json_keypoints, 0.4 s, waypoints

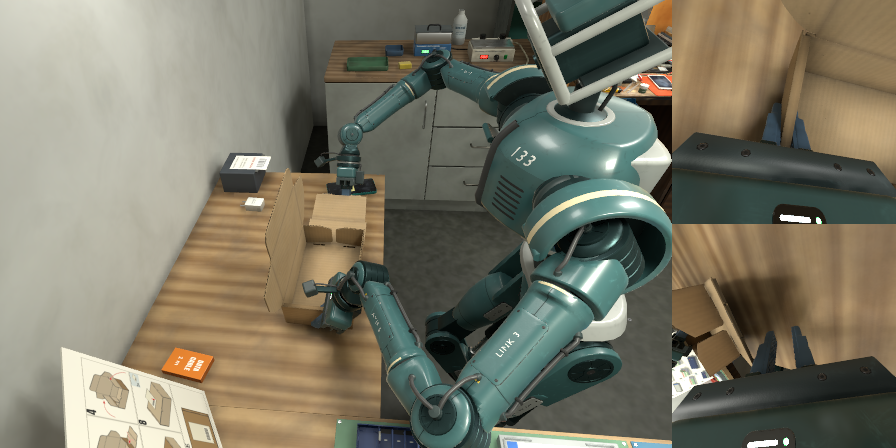R 440 -256 40, 4 55 -83, -5 -83 -55, 22. L 476 106 25, 52 -17 -83, -7 -99 16, 9. Base. Camera 357 690 798, 9 -76 -65, -100 -9 -4
{"right": {"points": [435.4, -322.6, 139.7, 441.4, -238.7, 51.6, 439.3, -274.0, 28.1]}, "left": {"points": [412.7, 126.0, 125.1, 474.7, 91.3, 27.3, 476.6, 120.1, 22.7]}, "base": [0.0, 0.0, 0.000]}

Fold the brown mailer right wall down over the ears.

{"right": {"points": [427.0, -309.0, 161.6, 444.4, -203.7, 96.2, 441.2, -256.8, 48.7]}, "left": {"points": [411.2, 110.4, 120.7, 474.3, 89.1, 20.0, 476.1, 116.4, 19.1]}, "base": [-0.1, -0.1, 0.000]}
